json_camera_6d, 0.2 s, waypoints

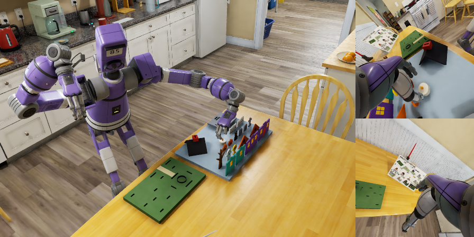R -382 -40 1206, 5 83 55, 43 48 -76, 96, tips 15 -12 123, 21 106 124, 4 106 125, -13 107 122. L 249 85 1704, 4 84 54, 63 -44 64, 54, tips 15 -12 124, 24 -81 126, 6 -81 125, -10 -40 66. Base. Camera 1111, -5 -83 -55
{"right": {"position": [-0.382, -0.040, 1.206], "rotation": [0.902, -0.278, 0.330, 0.428, 0.483, -0.764], "gripper": 0.096, "thumb": [0.015, -0.012, 0.123], "index": [0.021, 0.106, 0.124], "middle": [0.004, 0.106, 0.125], "ring": [-0.013, 0.107, 0.122]}, "left": {"position": [0.249, 0.085, 1.704], "rotation": [-0.780, -0.314, 0.542, 0.625, -0.445, 0.642], "gripper": 0.054, "thumb": [0.015, -0.012, 0.124], "index": [0.024, -0.081, 0.126], "middle": [0.006, -0.081, 0.125], "ring": [-0.010, -0.040, 0.066]}, "base": [0.000, 0.000, 0.000]}

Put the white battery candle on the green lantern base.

{"right": {"position": [-0.382, -0.040, 1.206], "rotation": [0.900, -0.279, 0.335, 0.433, 0.477, -0.765], "gripper": 0.096, "thumb": [0.015, -0.012, 0.123], "index": [0.021, 0.106, 0.124], "middle": [0.004, 0.106, 0.125], "ring": [-0.013, 0.107, 0.122]}, "left": {"position": [0.250, 0.105, 1.717], "rotation": [-0.784, -0.310, 0.538, 0.619, -0.450, 0.644], "gripper": 0.054, "thumb": [0.015, -0.012, 0.124], "index": [0.024, -0.081, 0.126], "middle": [0.006, -0.082, 0.125], "ring": [-0.010, -0.041, 0.066]}, "base": [0.000, 0.000, -0.001]}
